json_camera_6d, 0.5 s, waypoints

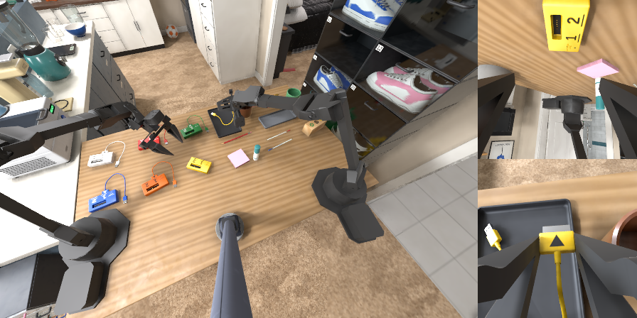R -47 -274 839, -22 -15 96, 94 -28 17, 25. L -249 -48 644, 68 59 44, 35 -79 50, 66. Camera 653, 0 -52 -86
{"right": {"position": [-0.047, -0.274, 0.839], "rotation": [-0.244, -0.947, -0.209, 0.943, -0.282, 0.175], "gripper": 0.025}, "left": {"position": [-0.249, -0.048, 0.644], "rotation": [-0.646, 0.185, 0.740, 0.351, -0.789, 0.504], "gripper": 0.066}}

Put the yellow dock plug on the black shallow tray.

{"right": {"position": [-0.062, -0.242, 0.885], "rotation": [-0.283, -0.939, -0.194, 0.931, -0.317, 0.180], "gripper": 0.015}, "left": {"position": [-0.249, -0.048, 0.644], "rotation": [-0.646, 0.186, 0.740, 0.351, -0.789, 0.505], "gripper": 0.066}}
